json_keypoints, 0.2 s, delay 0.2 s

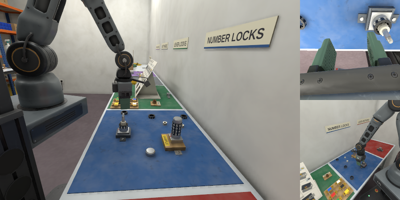R 189 -280 111, -1 0 -100, -88 -48 0, 58. Base. Camera -374 -503 338, 93 18 -32, 20 -98 5
{"arm": {"points": [190.1, -279.8, 230.8, 223.5, -260.7, 110.6, 155.4, -298.4, 110.9]}, "base": [0.0, 0.0, 0.000]}

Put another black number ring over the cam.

{"arm": {"points": [287.3, -244.7, 190.7, 315.5, -217.7, 70.8, 258.9, -271.0, 70.7]}}
